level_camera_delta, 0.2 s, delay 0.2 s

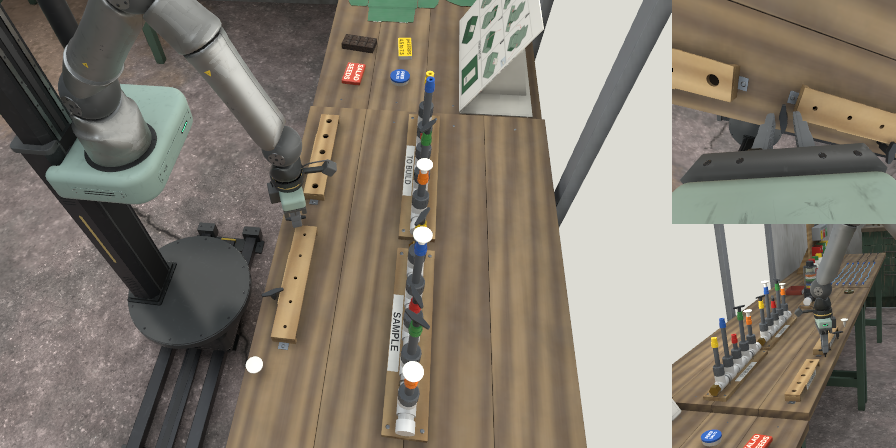R -139 922 683, 0 100 0, 22 0 -97, 25. Camera 959, -4 81 58, 100 5 0

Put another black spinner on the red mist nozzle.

R500500500500500499475
